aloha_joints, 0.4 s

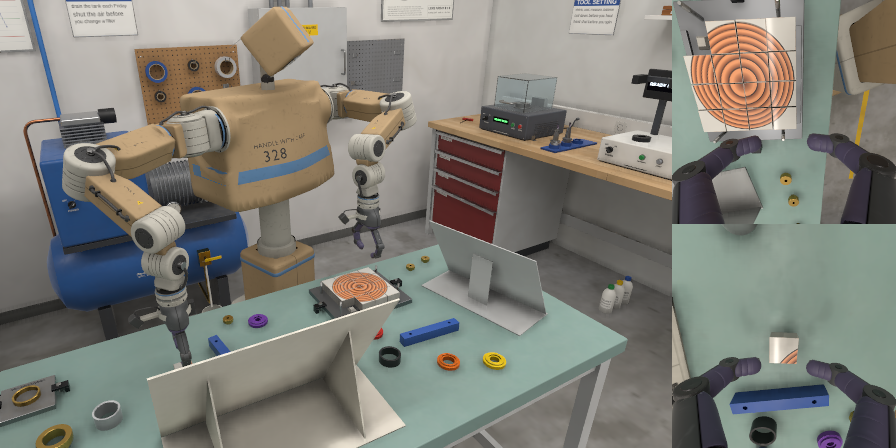R joints 96 78 -120 98 -66 -2 -51, 285 -528 49, -1 0 -100, -94 35 1, 46, tips 0 -32 130, 0 31 131. L joints 95 -6 -109 84 -71 7 161, 353 30 98, 0 0 -100, -94 34 0, 47, tips 0 32 130, 0 -31 131. Torso joints 614. Base. Camera 1073 -913 728, -60 68 -41, 75 66 -1
[1.664, -0.109, -1.897, 1.465, -1.242, 0.123, 2.807, 0.37, 0.000, 0.032, 0.130, 0.000, -0.031, 0.131, 1.670, 1.370, -2.093, 1.706, -1.146, -0.040, -0.888, 0.37, 0.000, -0.032, 0.130, 0.000, 0.031, 0.131, 0.614, 0.000, 0.000, 0.000]

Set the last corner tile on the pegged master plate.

[1.663, -0.108, -1.896, 1.466, -1.242, 0.122, 2.807, 0.37, 0.000, 0.032, 0.130, 0.000, -0.032, 0.131, 1.586, 1.339, -2.112, 1.664, -1.038, -0.049, -0.898, 0.37, 0.000, -0.032, 0.130, 0.000, 0.031, 0.130, 0.614, 0.000, 0.000, 0.000]
